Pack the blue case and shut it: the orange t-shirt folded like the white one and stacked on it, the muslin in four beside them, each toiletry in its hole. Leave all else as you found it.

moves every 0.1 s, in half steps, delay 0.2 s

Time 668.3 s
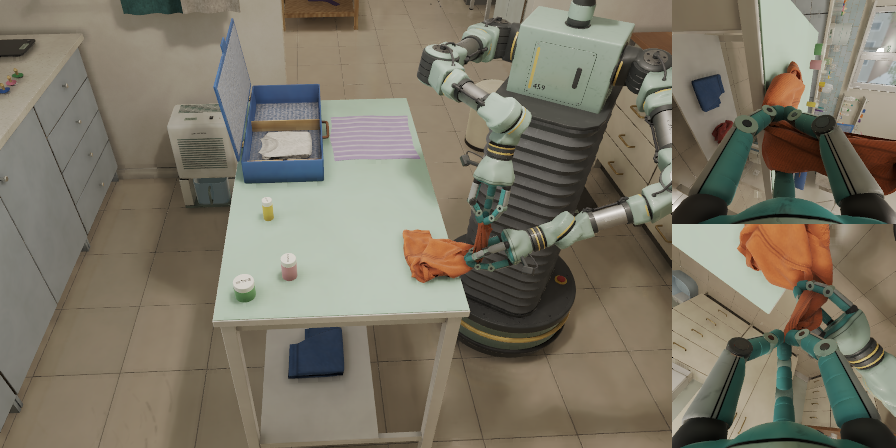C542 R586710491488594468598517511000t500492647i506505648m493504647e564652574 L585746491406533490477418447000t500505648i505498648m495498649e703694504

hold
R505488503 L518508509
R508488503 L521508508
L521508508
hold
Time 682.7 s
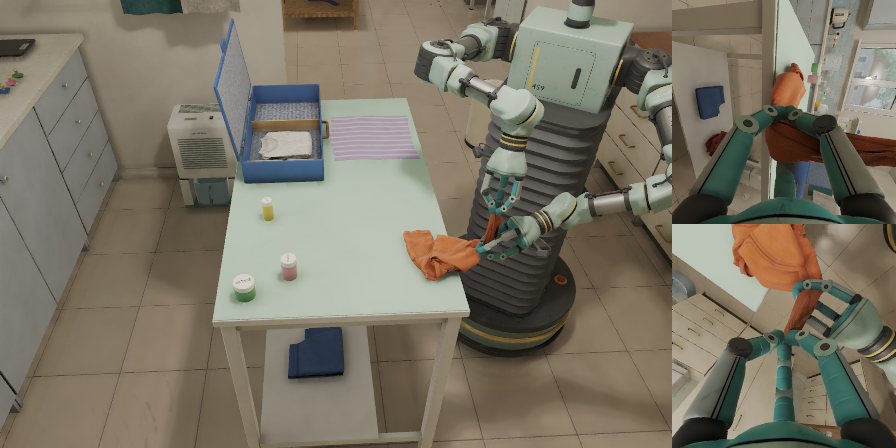C542 R595710499488594468598517512000t500493647i506506648m494504647e563650575 L593745498410533471488418444000t500507648i505499648m494499649e705688502

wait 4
R510486504 L533514516
R511486505 L534514517
L534514517
hold
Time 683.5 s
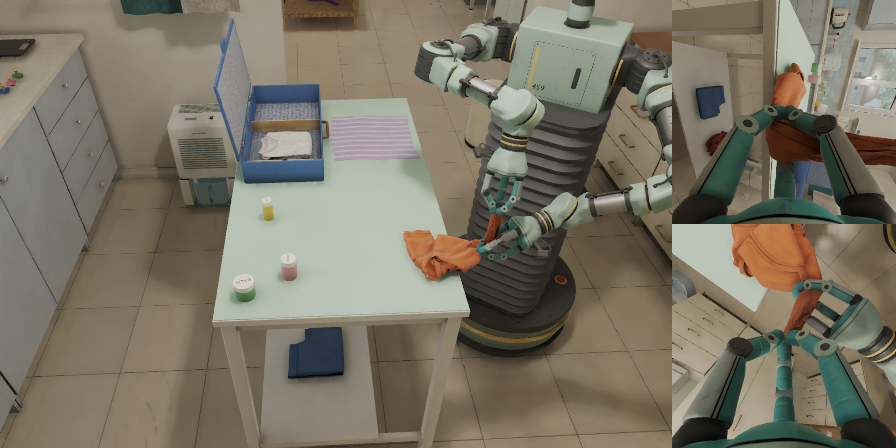C542 R596710499488594468598517512000t500493647i506506648m494504647e563650575 L594745498410533471488418444000t500507648i505499648m494499649e706688502

hold
R507486504
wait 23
R497488501 L528516512503502499500
R488488497 L526516511502502501500
R480490495 L525516513501502503500
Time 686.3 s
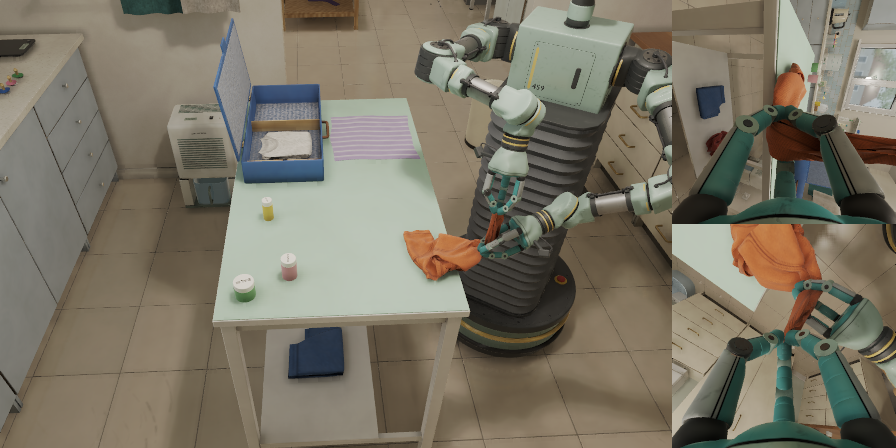C542 R596710499488594468598517512000t500493647i506506648m494504647e563650575 L594745499410533471488418444000t500507648i505499648m494499649e706688502

R478490493 L523516512501502503500
R477490495 L523516512500502504500
R477490495 L523516512
R483488497 L523516512501502503500
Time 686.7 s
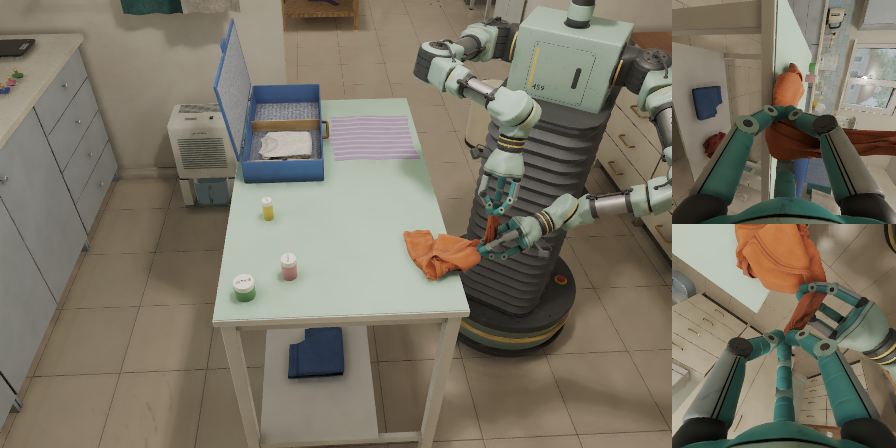C542 R593710498488594468598517512000t500493647i506506648m494504647e562651576 L594745499409530471490417445000t500507648i505499648m494499649e707690502

hold
hold
hold
hold
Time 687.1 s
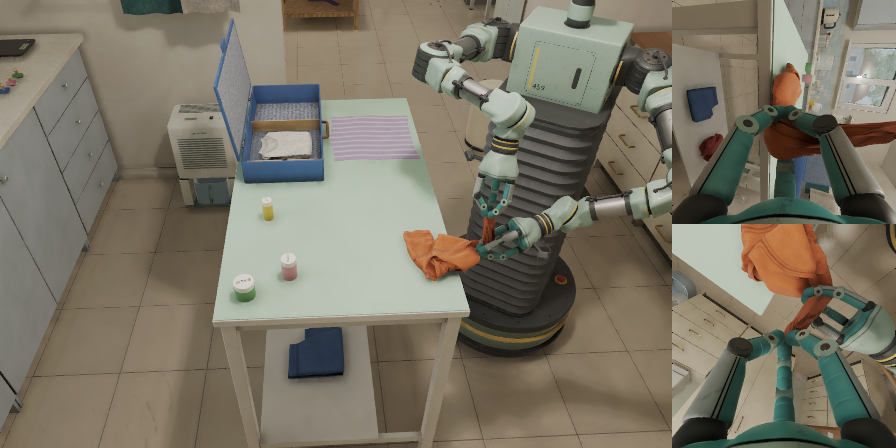C542 R590711497488594469598517512000t500493647i506506648m494504647e561651576 L594745498408527471493416446000t500507648i505499648m494499649e707692503

R496488500 L525516513501502498500
R488492497 L525516513500502500500
R482496496 L527516514501502503500
R479496496 L527516514500502504500
R479496496 L527516514500502504500
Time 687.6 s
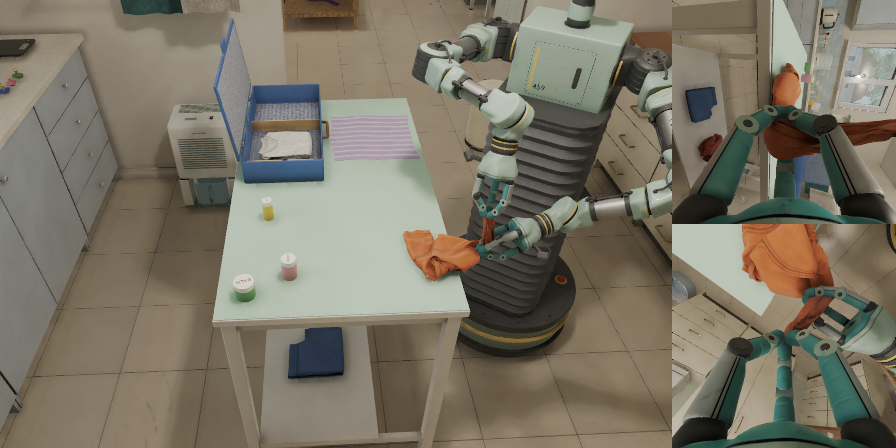C542 R589711497488594468598517512000t500493647i506506648m494504647e561652576 L594745498408526471493416446000t500507648i505499648m494499649e708693503

R480496497 L525516513500502504500
R485494498
hold
hold
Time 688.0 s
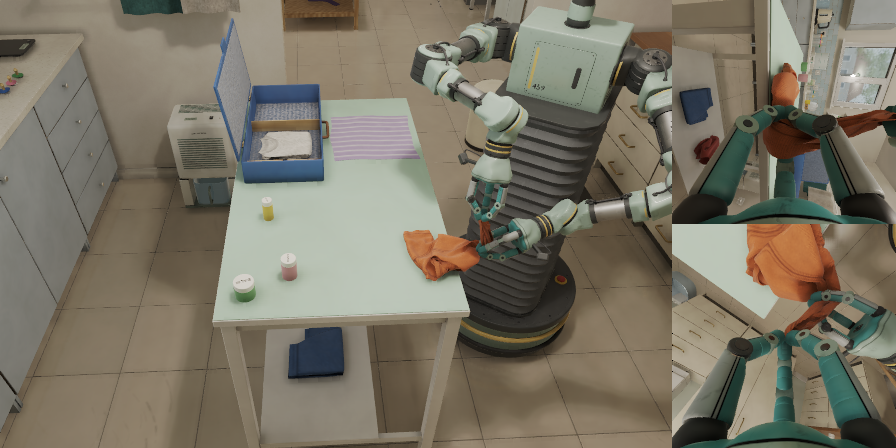C542 R586713496488594469598516512000t500493647i506506648m494505647e560653577 L593745498407523471496415447000t500507648i505499648m494499649e708696504

hold
hold
R493492500 L528516512500502500500
R488496497 L528516512501502503500
R482500496 L528516512500502504500
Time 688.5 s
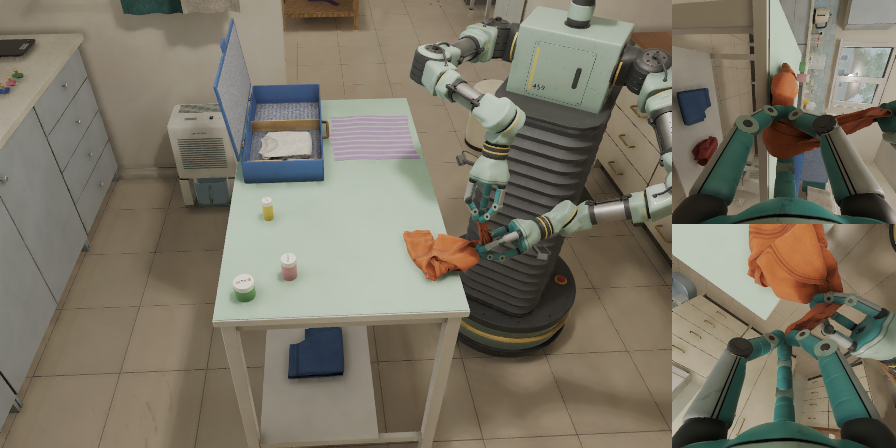C542 R585713496488594469598516512000t500493647i506507648m494505647e560653577 L593745498407521471497415447000t500507648i505499648m494499649e709696504

R480500495 L527514514500502504500
R479502496 L527514514500502504500
R479502496 L527514514500502504500
hold
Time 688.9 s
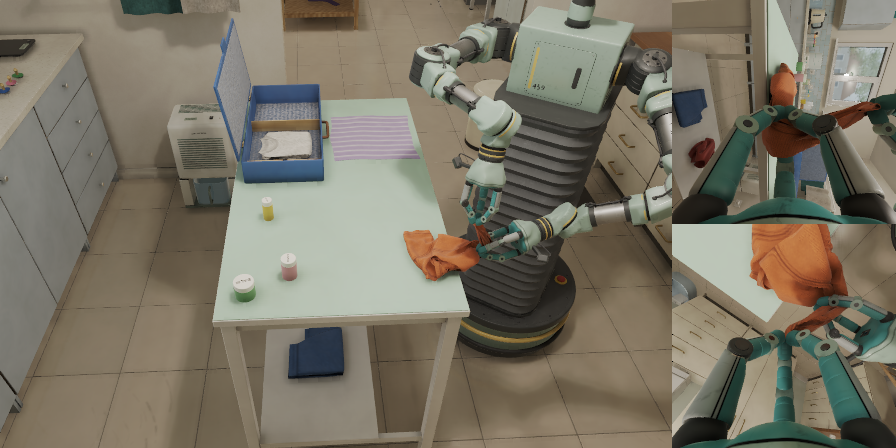C542 R583715495488594469598516512000t500493647i506507648m494505647e560655577 L594745498406518470500415448000t500507648i505498648m494499649e709699505

hold
hold
hold
hold
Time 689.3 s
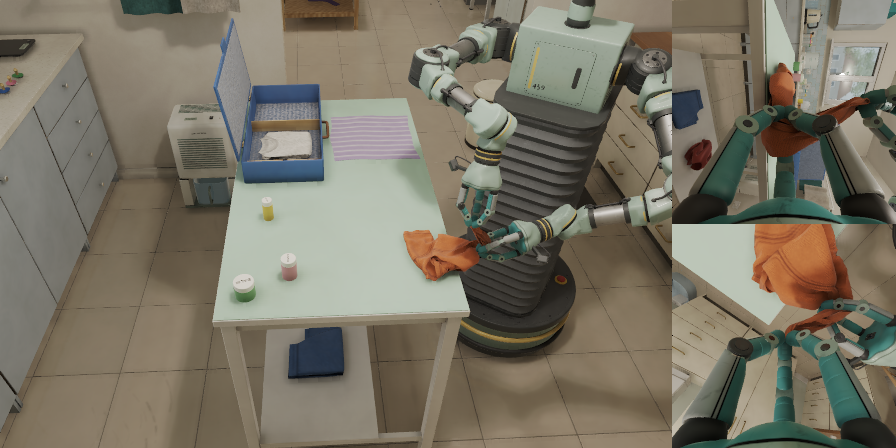C542 R581716494488594469598516512000t500493647i506507648m494505647e559656577 L594745498406516470502414449000t500507648i505498648m494499649e710701506

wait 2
R491494499 L525514513500502500500
R487500499 L525514513499502502500
R482504496 L525516513500502504500
R480506497 L528514512500502504500
R480508497 L527514514500502504500
R480508497 L528512512500502504500
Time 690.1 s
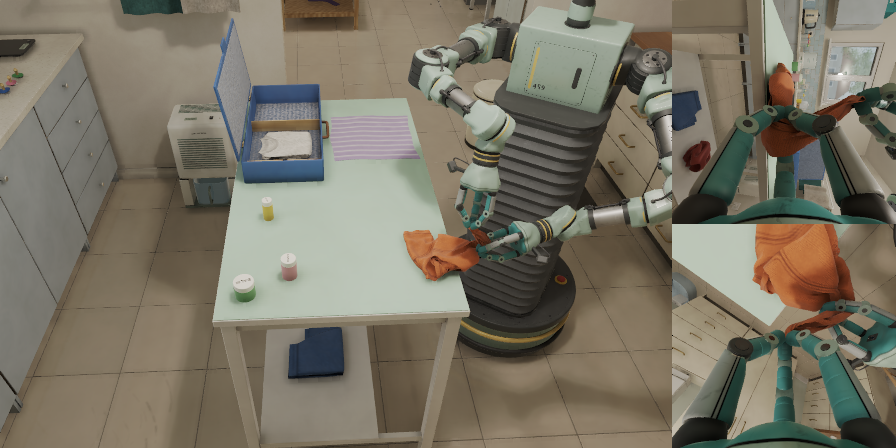C542 R580717494488594469598516512000t500493647i506507648m494505647e559657577 L593745498406514470504414449000t500506648i505498648m494499649e710702507

L525512513
hold
hold
hold
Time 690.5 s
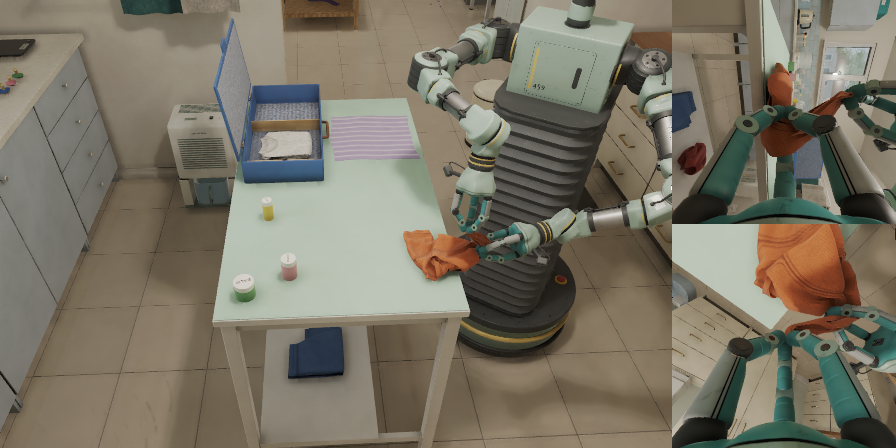C542 R578720493489594469598516512000t500493647i506507648m494505647e559658577 L594745498405510470507414450000t500506648i505498648m494499649e711704508

B498501500
B495504500
B494506500
hold
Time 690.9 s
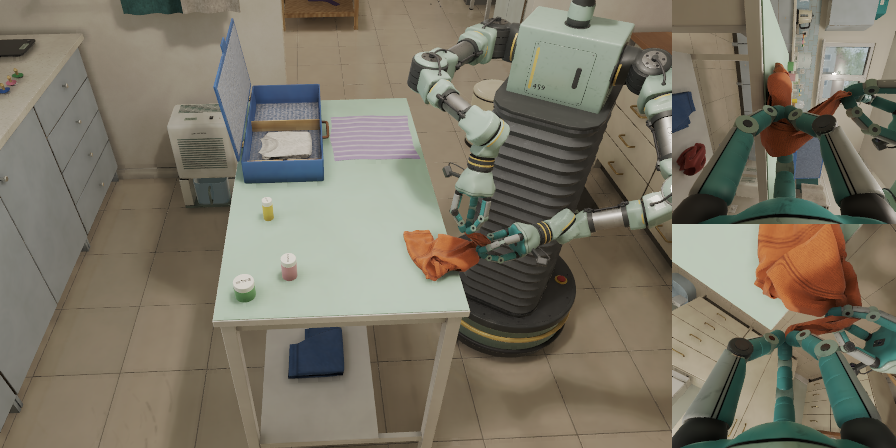C542 R578720493489594469598516512000t500493647i506507648m494505647e559659578 L594746499405510470507414450000t500506648i505498648m494499649e711705508

hold
hold
hold
hold
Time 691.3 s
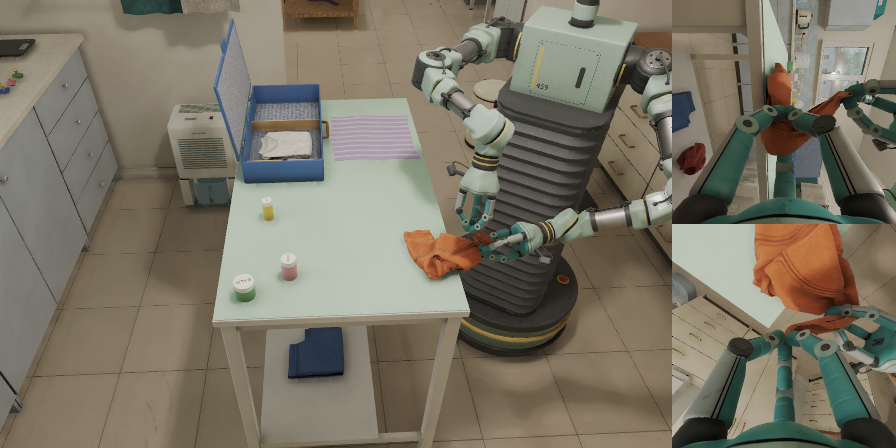C542 R580720494488594468598516512000t500493647i506507648m494505647e561658578 L595745499405509470507414450000t500506648i505498648m494498649e712705508

R498490503
hold
hold
R505496503500500500500 L503496502500500500500
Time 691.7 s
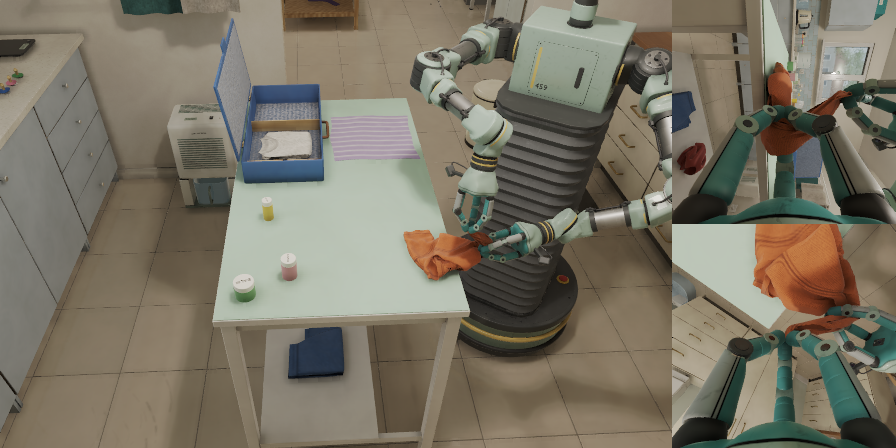C542 R580720494488594468598516512000t500493647i506507648m494505647e561658578 L595745499405509470507414450000t500506648i505498648m494498649e713705508

R505496503 B498502500
B495504500
B494505500
B496503500
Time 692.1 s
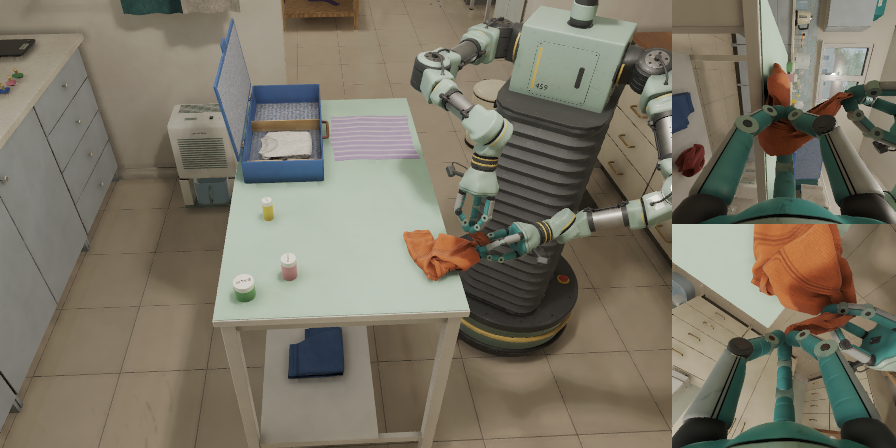C542 R580720494489594468598515512000t500493647i506507647m494505647e561659578 L594745498405509469508414450000t500506648i505498648m494498649e711705509

hold
hold
hold
hold
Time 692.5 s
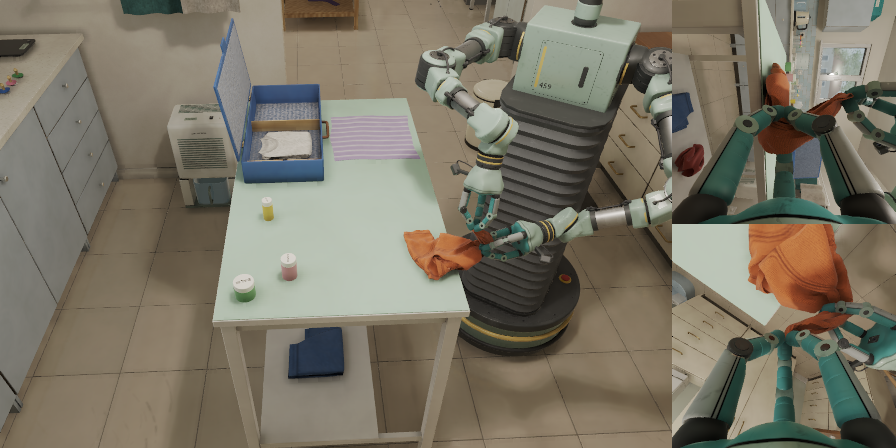C542 R583719494489594468598516512000t500493647i506507647m494505647e563658579 L595744499405508469508414450000t500506648i505498648m495498649e713705509

hold
hold
hold
hold
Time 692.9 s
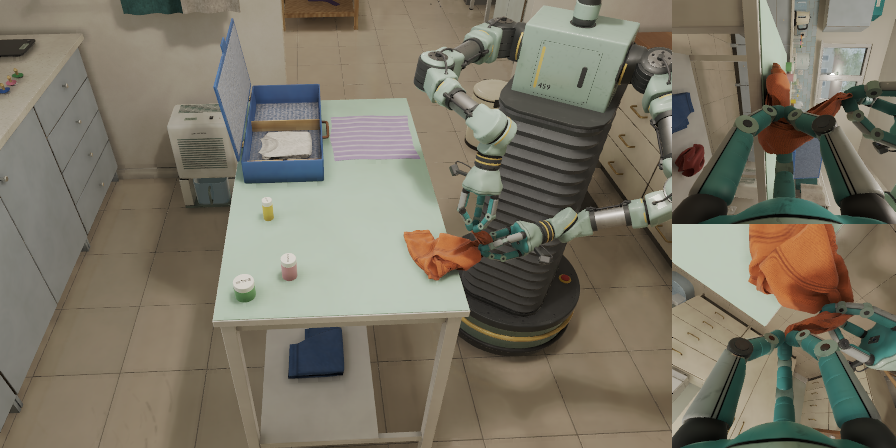C542 R582720494489594468598516512000t500493647i506507647m494505647e563658579 L595744499405508469508414450000t500506648i505498648m495498649e713705509

R505496503 L503496502500500500500
hold
B499501500
R504498505500500500500 B496503500
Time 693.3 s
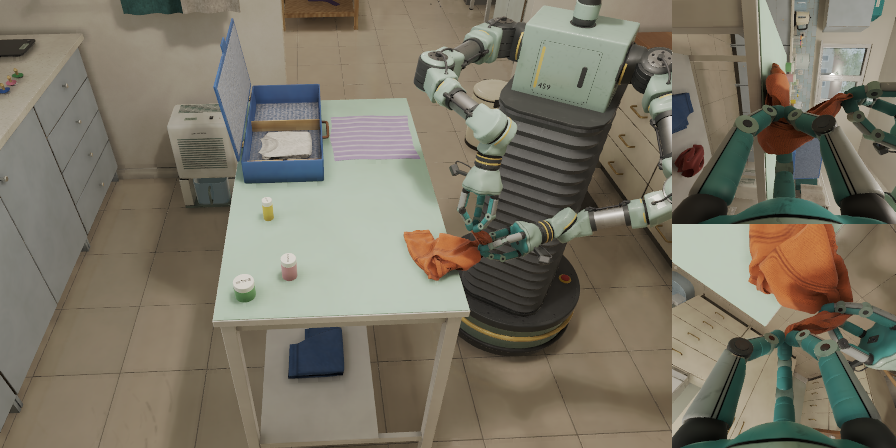C542 R582719494489594468598516512000t500493647i506507647m494505647e563658579 L594744499405508469509414451000t500506648i505498648m495497649e713705509

R504500505 B494505500
B495505500
hold
hold
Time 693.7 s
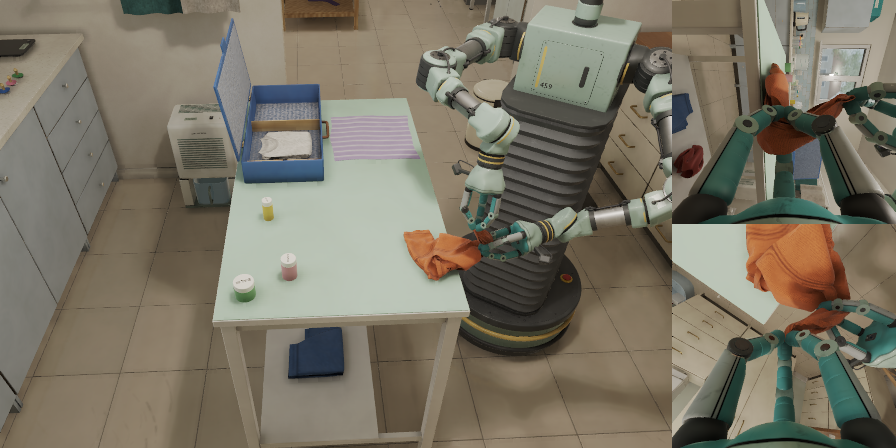C542 R584719495489594468598515512000t500493647i506507647m494505647e565658580 L595744499405508469509413451000t500506648i505498648m495497649e713705510

hold
hold
hold
hold
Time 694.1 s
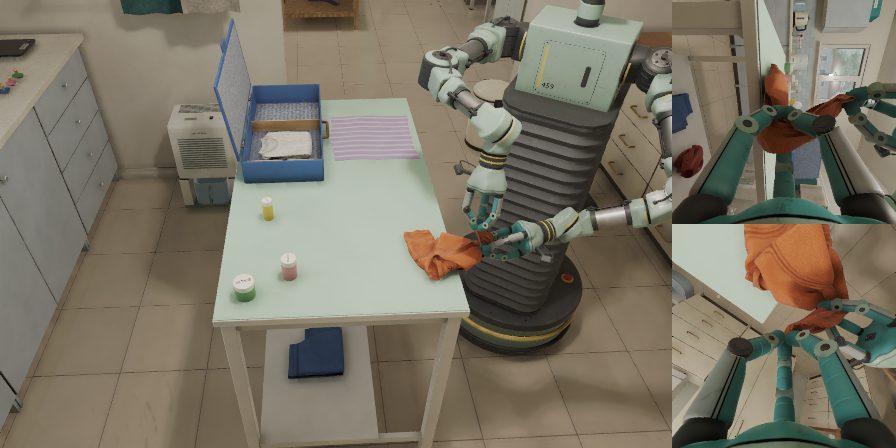C542 R585719495489594468598515512000t500493647i506507647m494505647e566658580 L596744499405508469509414451000t500506648i505498648m495497649e714705510

hold
hold
R501498503500500500500 L508500503500500500500
R499500502 L511504505
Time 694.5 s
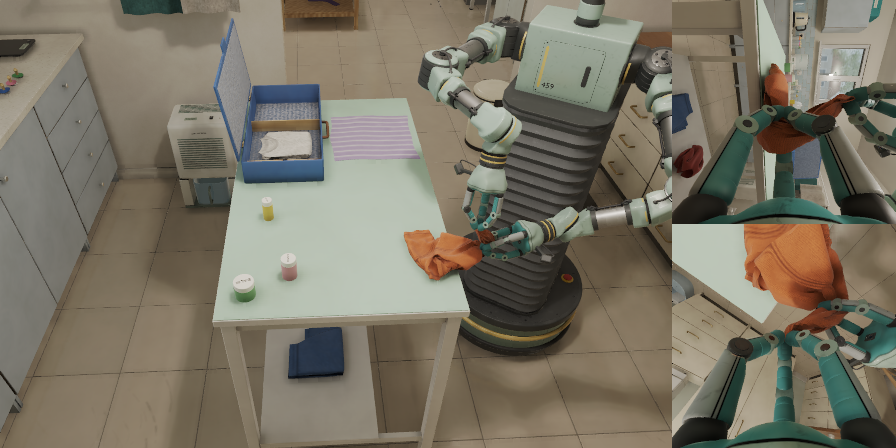C542 R585719495489594468598515512000t500493647i506507647m494505647e566658580 L596744499405508469509413451000t500506648i505498648m495497649e714705510

R496502502 L516508508
R493506503 L524510510
hold
R498504503
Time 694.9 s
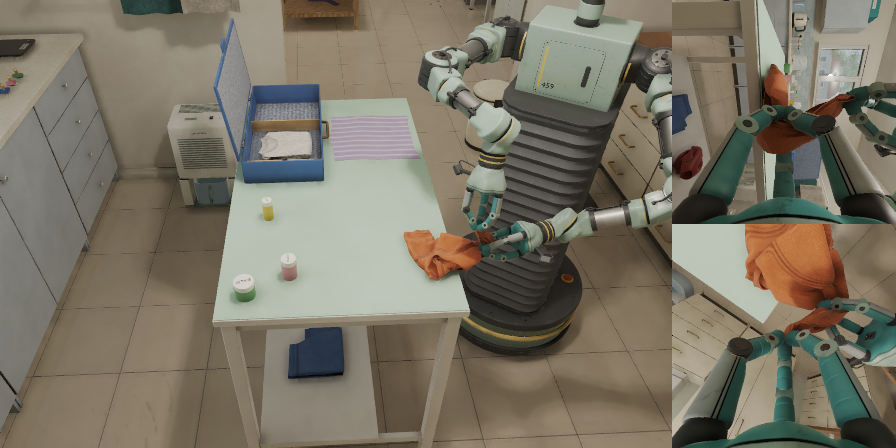C542 R584719494490594468598515513000t500493647i506507647m494505647e566659580 L595744499405507468510413451000t500506648i505498648m495497649e713706511

hold
L521504508
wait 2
R495496504 L522504509
R489492503 L524504510
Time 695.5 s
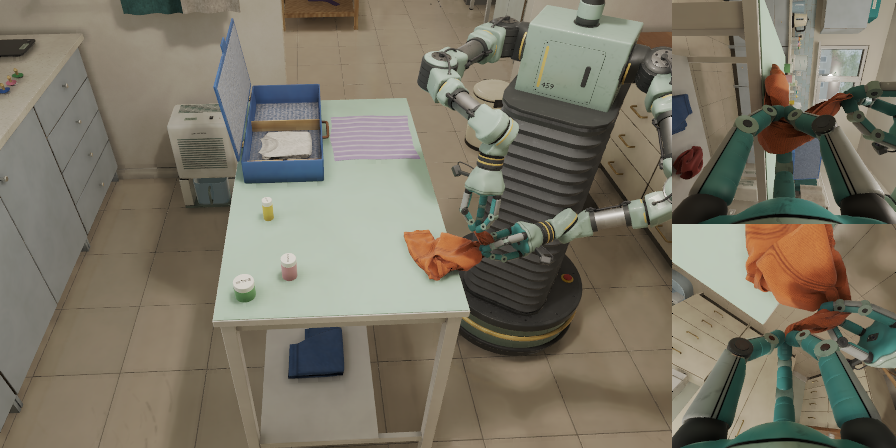C542 R584720494490594468598515513000t500493647i506507647m494505647e566659580 L596745499405507468510413451000t500506648i505498648m495497649e714706511

R489492503
hold
hold
hold
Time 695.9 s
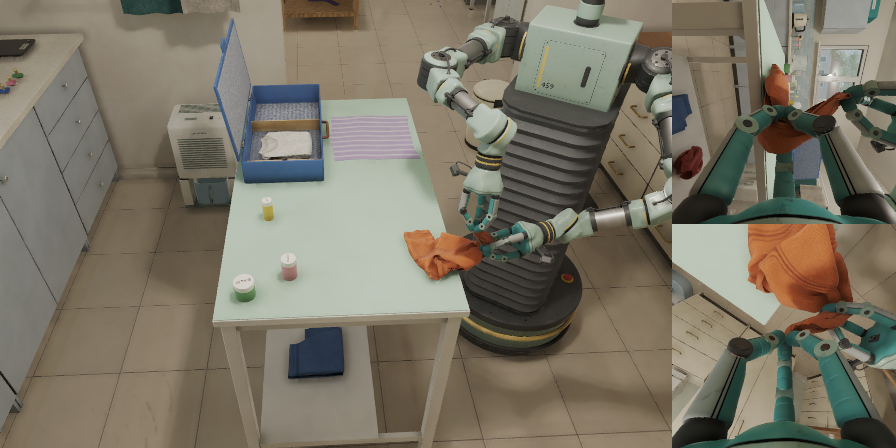C542 R583720494490594468598515513000t500493647i506507647m494505647e565659580 L596744499405507468510413451000t500506648i505498648m495498649e714706511

R492494502 L527506510
R487492501 L529506511
L529506511
hold
hold
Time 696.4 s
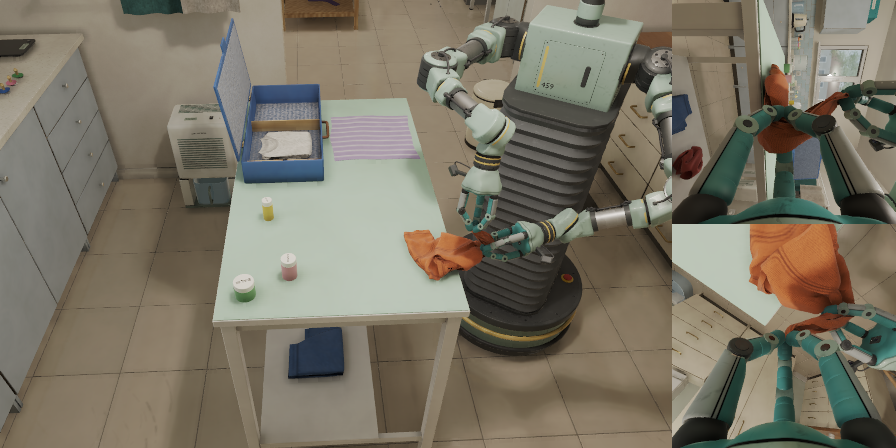C542 R582720494490594468598514513000t500493647i506507647m494505647e565659580 L596744499405507468510413451000t500506648i505498648m494498649e714706511

hold
B497503500
B488511500
R498492503 B478521500
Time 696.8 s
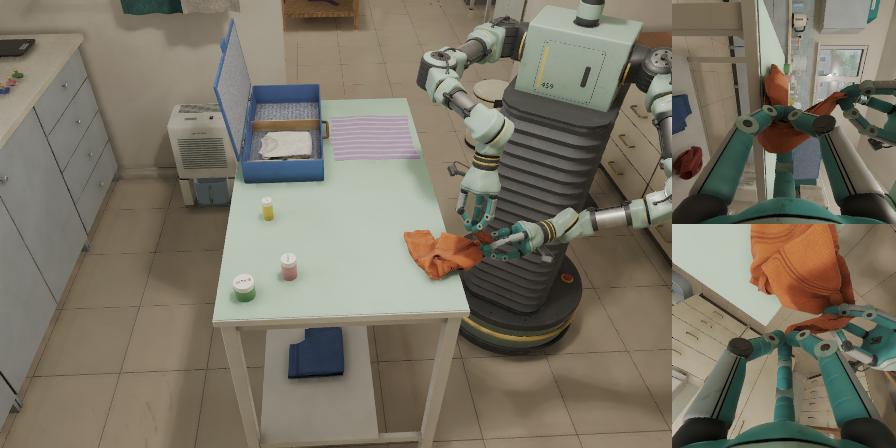C542 R581720494490594468598514513000t500493647i506507647m494505647e565659580 L596744499405507468510413451000t500506648i505498648m494498649e714706511

B473526500
B477523501
Lm542523456 B486513501
R499498502500500500500 L503496502500500500500 B508492500
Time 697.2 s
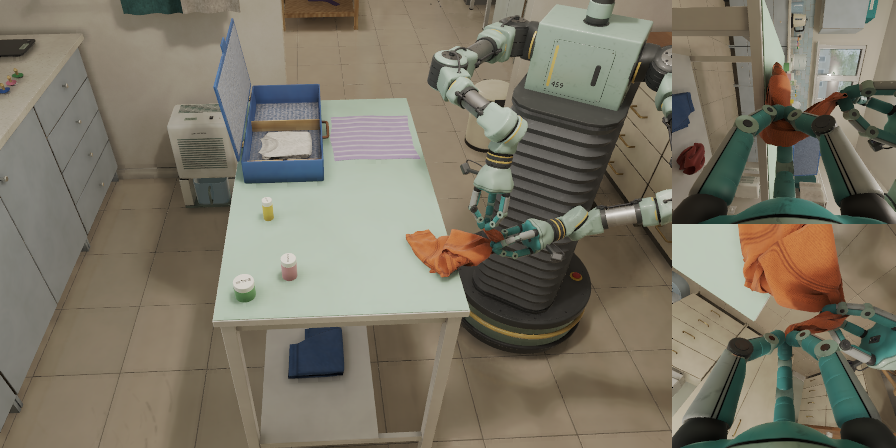C542 R592720497490594468598514513000t500493647i506507648m494505647e575659583 L605744502405506468511413451000t500506648i506498648m493498650e723706513

L497498501m550521452
R479504499
hold
hold
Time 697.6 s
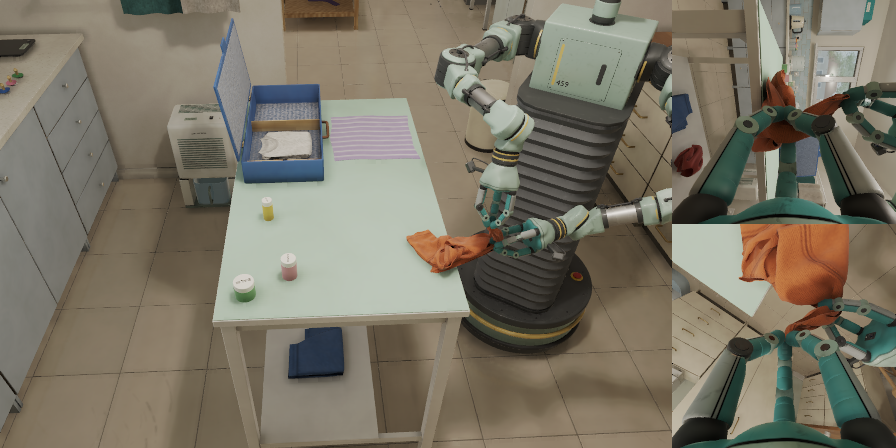C542 R590720496491594468598514513000t500493647i506507647m494505647e576659582 L602744500406506468511413451001t500506648i504497648m486500652e721707514

hold
hold
hold
hold
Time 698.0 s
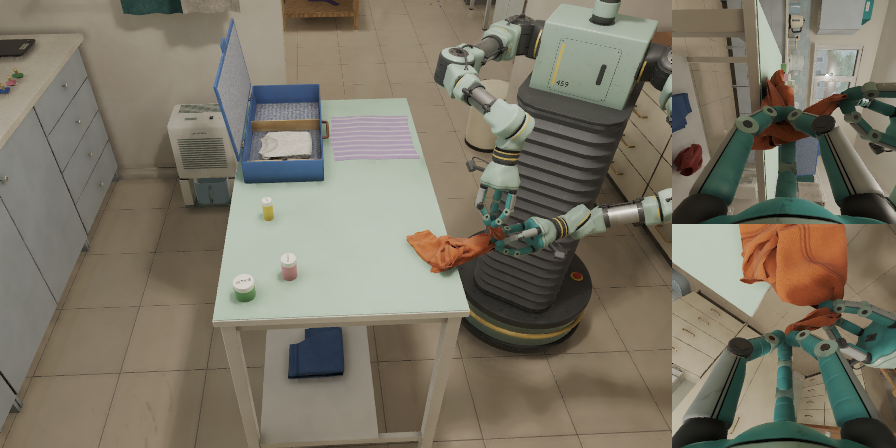C542 R593718497490594468598515513000t500493647i506507647m494505647e575659583 L604742501405505468512413451001t500506648i504497648m486500652e722706514

hold
R507494504 L505494503
hold
R502496504
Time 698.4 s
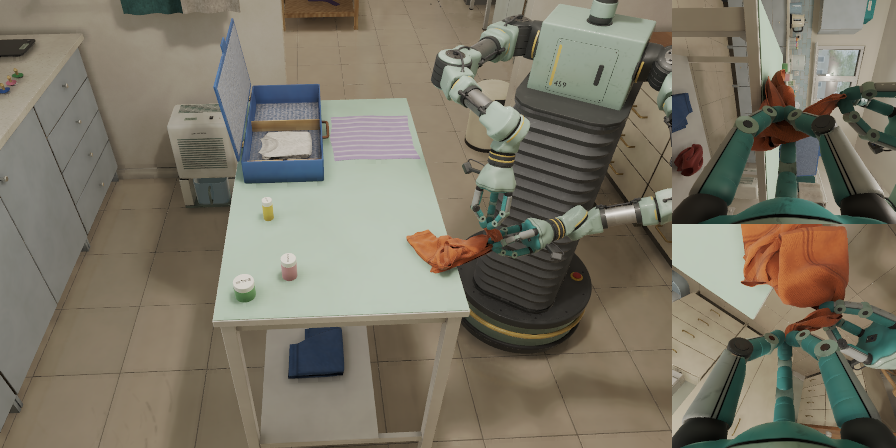C542 R591719497491594468598514513000t500493647i506507647m494505647e575659583 L603743501405506468511413451001t500506648i504497648m486500652e721706513

R500500504500500500500 L506500506500500500500
hold
L509502508
R499504506 L514506508
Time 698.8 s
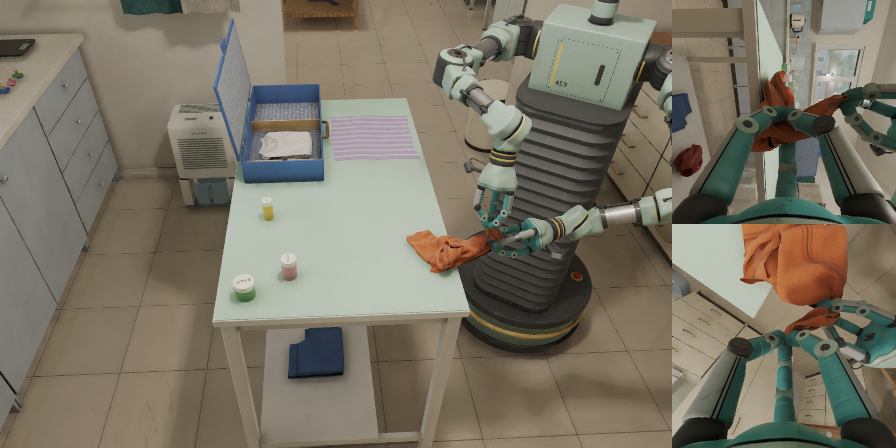C542 R592719496490594468598515513000t500493647i506507647m494505647e576659583 L602742500405505468511413451001t500506648i504497648m486500652e721706513

R497506505 L518510509
R493508503 L521512508
R493506503 L520512510
L518508509
